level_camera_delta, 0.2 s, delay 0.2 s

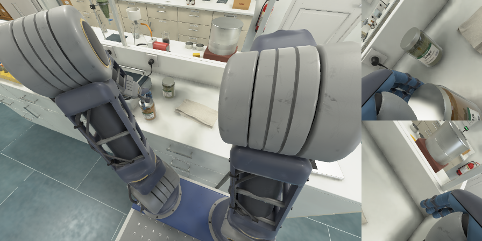R 251 389 472, 0 100 0, 18 0 98, 81, tips 13 -11 103, 18 87 105, 3 89 106, -10 90 102. L -175 524 513, 0 100 0, -26 0 -96, 63, tips 13 -4 105, 18 -80 105, 3 -80 105, -11 -76 102. Camera 636, 0 80 60, 100 0 0

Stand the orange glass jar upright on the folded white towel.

R500500500t500500500i500502500m500500500r500500501 L500488500500500500485t501467495i499520500m501512499r500505500
